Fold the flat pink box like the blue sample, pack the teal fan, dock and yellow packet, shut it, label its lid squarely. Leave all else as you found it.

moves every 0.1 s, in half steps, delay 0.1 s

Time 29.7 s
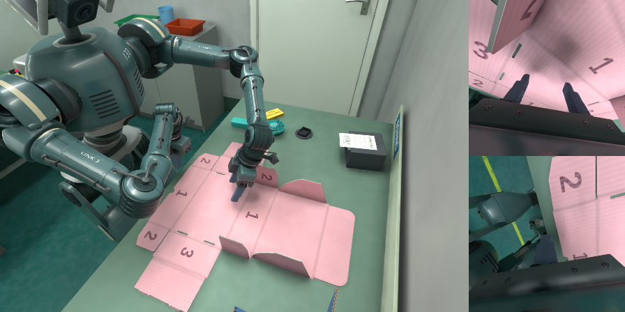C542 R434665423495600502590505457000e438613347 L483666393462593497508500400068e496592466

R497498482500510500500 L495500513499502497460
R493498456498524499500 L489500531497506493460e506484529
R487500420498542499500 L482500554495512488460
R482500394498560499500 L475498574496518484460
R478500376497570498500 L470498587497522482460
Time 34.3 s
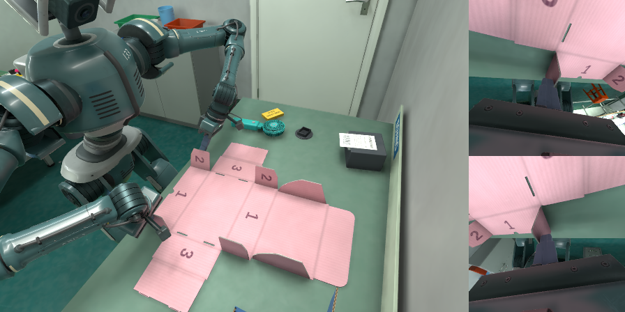C542 R427657364487588545453535419000e375599297 L455656429458588478475465410000e489585511

R521526543478496487500 L484526453505504475500
R518538543472494488500 L483536455511506469500
R518544541470496487500 L485544459512504468500
R513548529470498487500e565530527 L490550471513502470500
R509548520472498488500e554528527 L492550482512502472500
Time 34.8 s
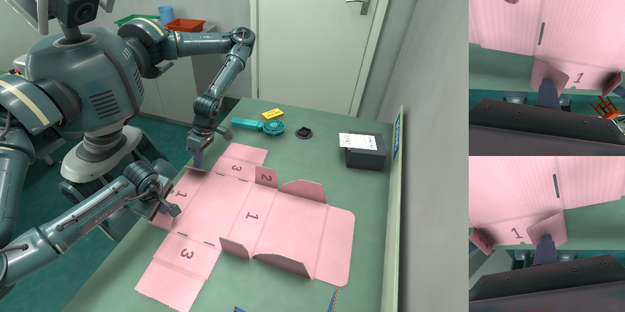C542 R432664374495596528458523412000e388606301 L452664418477596484465476409000e496587491

R506530510482498492500 L496532491506502482500
R502508504 L499508497501500494500
R501488503498500499500 L501486498501500498500
R501466503498498499500 L502464497501500498540
R501434503496494495500 L509434493500498496540e505452499
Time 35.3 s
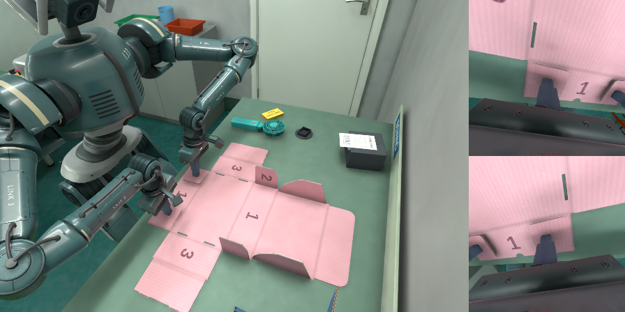C542 R433669377501599513460513409000e396610304 L451669415491599490462487408000e497590479

R500418507492486493500 L519420488503494495540e504442493
R500436519490466494500 L542442469507488504540e502458489
R503468530489446498500 L564476452511480513540
R505490538490434501500 L580500440512474519540
R505498543490428501500 L583508435512472519533
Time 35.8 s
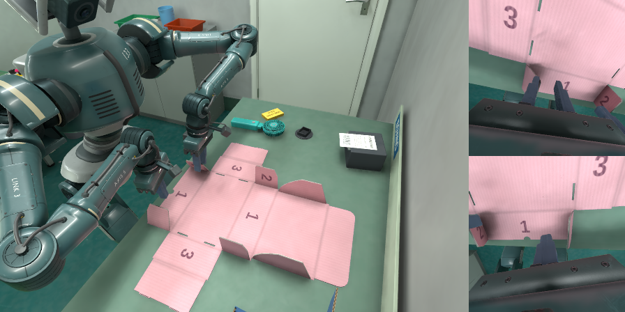C542 R434654381503600507484507402000e407604307 L459655409490599494471491405035e498580477

R503504546491426499500 L576514438512474519500
R503508550493428500500 L567516447510476518500
R499516557496432502500 L552518459507478516500
R495520562498436503500 L540520468505480512500
R494526569500438504500 L525524478503482511500
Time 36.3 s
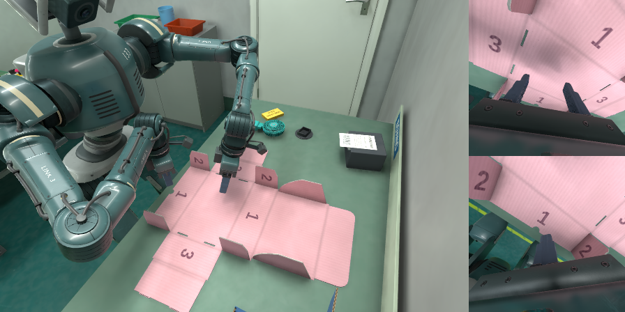C542 R435655394500600501549501413000e424604320 L478658393473596500495498400068e497586466

R492530572502440504500e546508567 L514526485501484510500
R490532571502444504500 L506524490499486509500
R491528567503450502500 L505522491499486506500
R494522550503462502500 L504518493500490504500e498506499
R496514530503476502500 L503512495500494504500
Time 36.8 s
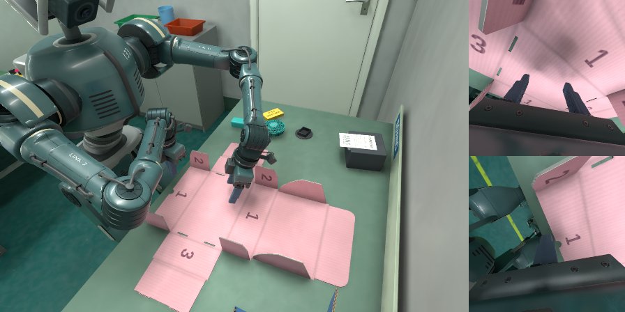C542 R433663413496600501587504451000e436607337 L482664389464593497509500400068e496592463

R499506513502488501500
R500500504
hold
hold
hold
hold
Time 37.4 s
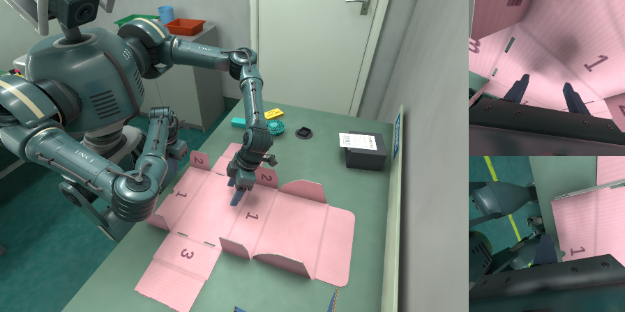C542 R432665417495600502592505461000e438608341 L482666388463593496512500401068e495593463

R502516497 L501514498
R503530495 L502526497
R504536493 L500532496
R505534491 L502530497500498500500
R517522487 L501526498
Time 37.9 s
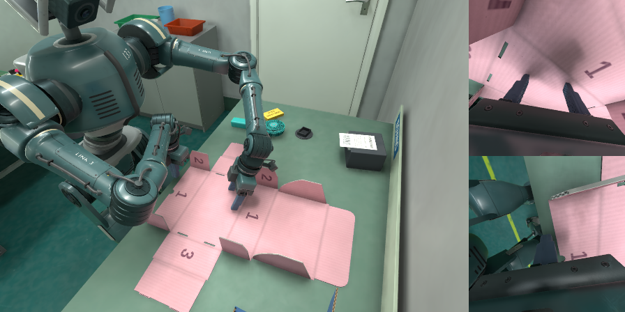C542 R433672415495600502592505461000e436610340 L482670388463593495512500401067e495596461

R529506487 L503530499
R528490489 L502532501
R521478492
R524464491499500495500
R529456490498500492500
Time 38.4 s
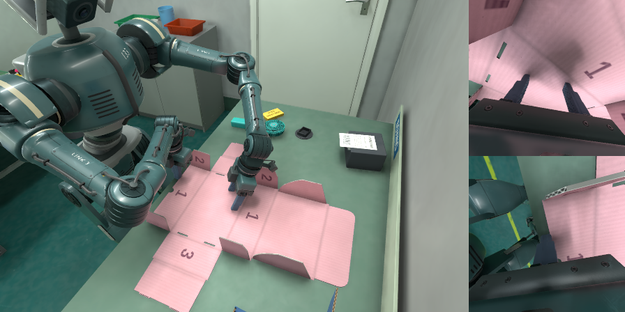C542 R435669414493600502592507462000e436609338 L482670387463593495512499401067e494596461

R534452485496500491500
R540452484495502488540 L499532502
R545454483496502491540
R546460481497502493540
R549470480499502495540
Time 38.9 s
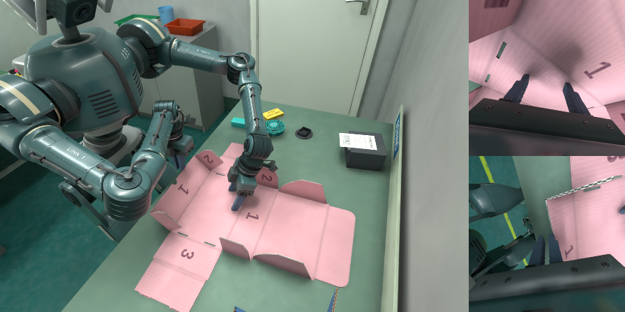C542 R441655412498600500592502462019e438600337 L482670387463593495513499401068e494596461

R545480483499502497540
R530480488499500497540 L499526502
R512480495501500498539 L499520502
R495490501 L499518502
R485506505500500500500
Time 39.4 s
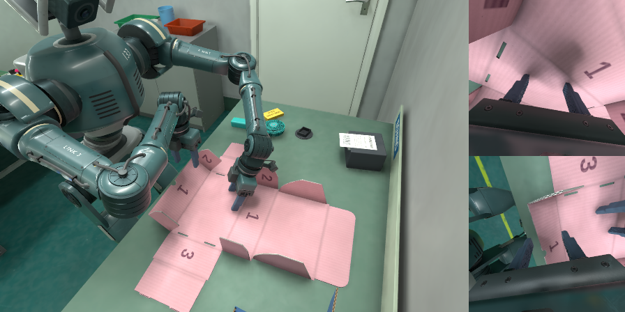C542 R447650410500600500592500461062e439597335 L482670387462593495513499401068e495596461

R487530506
R493546503
R498560499
R507560497500500500460e493522500
R521540492500500500460
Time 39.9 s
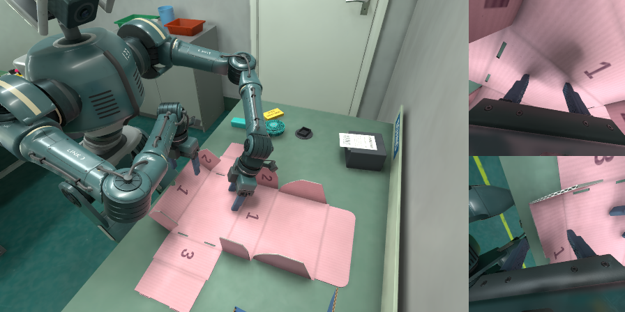C542 R444661410500600500592500462077e438601336 L482670387463593495513499401068e494596461

R534516485500500500460
R541504482500500500460
R543502482500500500460
R544512480499502497464 L499518502
R546532478
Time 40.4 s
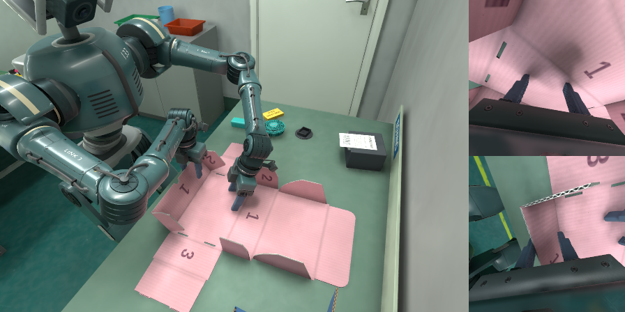C542 R452662408499600500593501462034e437601335 L482670387463593495513499401068e494596461

R521534492
R509536496
R503538499
R503534499
R503522499
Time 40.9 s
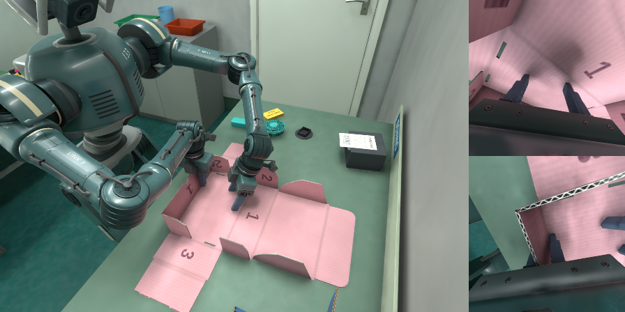C542 R455672406500600499592499461014e436605335 L482670387463593495513499401068e494596461

R503514499502500501486
R503514499501500503500
hold
R495514501
hold
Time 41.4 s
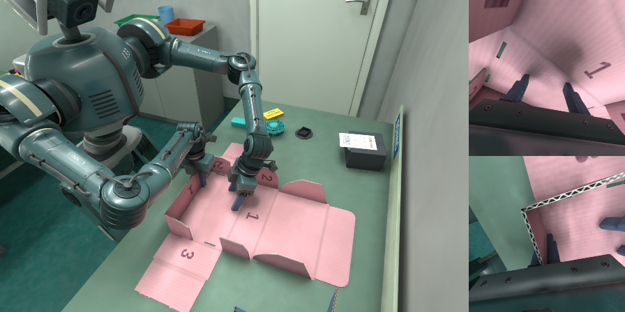C542 R456672406502600499592498461003e436605335 L482670387463593495513499401068e494596461

hold
L502504504499504497500
L505484508496510495500
L512448514492518490500
L518414517485524486500e515442541
L522408522478530487500
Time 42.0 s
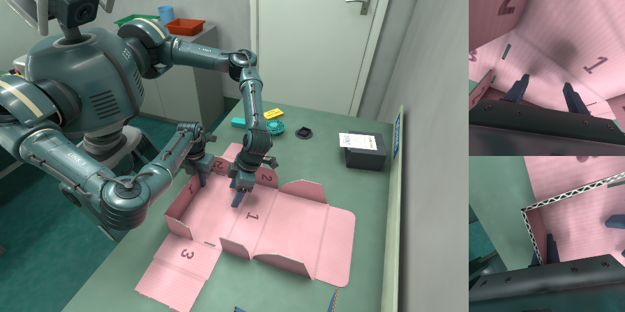C542 R456672406501600499592499461003e436605335 L484665389466594494505496400068e496593464

L529418526470534487500
L540438531462538486500
L548456533452540488500
L553474536444540488500
L557484536441542486500
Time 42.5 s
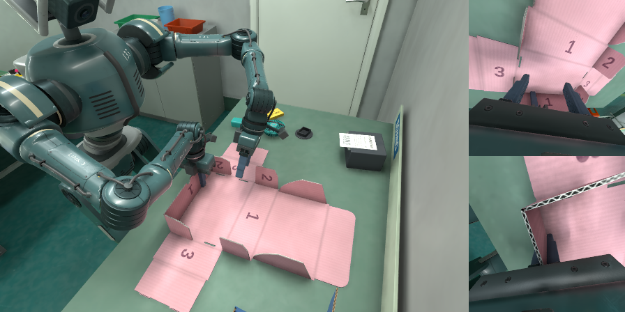C542 R456672406501600499592498461003e436605335 L492646396474593473472466410068e497585485

L560490536439540482500
L558494528437538481500
L552506510435534480500
L547520491433528484500e477562515
L540534475435522487500
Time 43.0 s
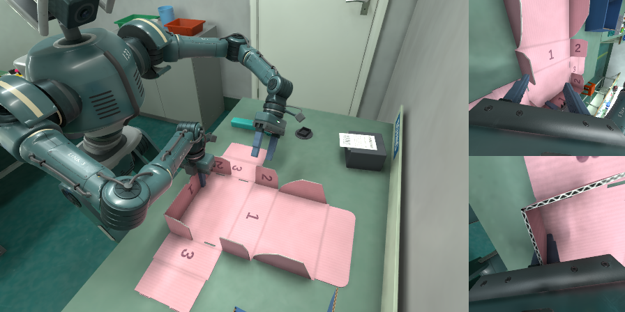C542 R456672406501600499592498461003e436605335 L509643403470566431437432463068e488600506

L533540464441516490500
L523534469455512494500
L512522479470508496500
L502512485
L491510488
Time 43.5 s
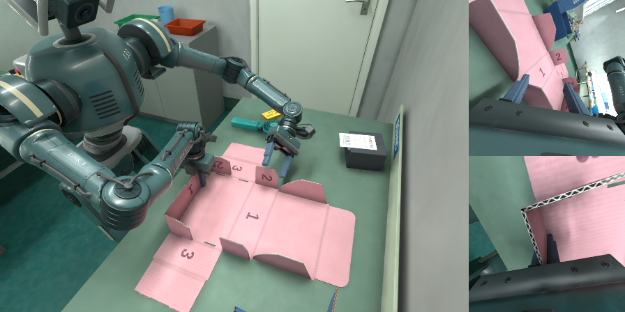C542 R456672406501600499592499461003e436605335 L515651397464535414431428500068e486615498

L483506497
L477502507499500497500
L474494512495504492500
L466490515492508486500
L458488517490512482500
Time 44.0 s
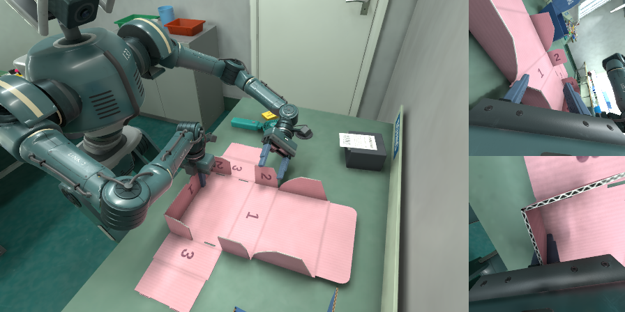C542 R456672406501600499592499461003e436605335 L512650396465533412428431503069e484616501

L451488520487514478500
L446490521485514477500
L444494525487514476500e478498541
L442502524487514476500e477498540
L442506524485514475500e474502536
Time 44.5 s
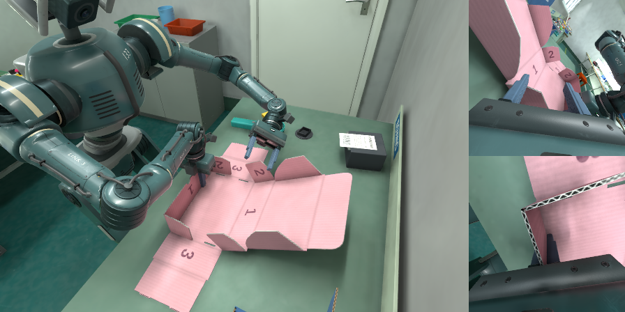C542 R456672406501600499592499462003e436605335 L502645401465529411414452518069e479616511

L441514525485514475500
L442520526487514476500
L446526524488512477500
L452530523488510477500
L458532519489508479500
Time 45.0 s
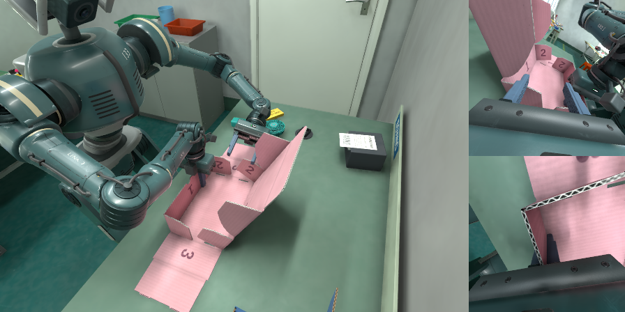C542 R456672406501600499592498461003e435605335 L489645408464524410407480532068e471617520

L467530516491508483500
L477526512494506487500
L483520509496504491500
L492514505499502495500
L499510502
